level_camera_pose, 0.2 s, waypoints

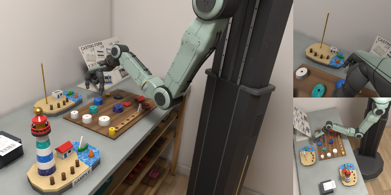R -247 525 1172, -14 98 -12, -77 -3 63, 56, tips 19 5 149, 19 107 150, 8 52 90, -13 48 79. Base. Camera 634, 3 43 90, 100 -6 0
R438631543486598488423497563056t500500500i500500500m500500500r500500500 B500500500

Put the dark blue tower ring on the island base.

R451633541484598485425498567056
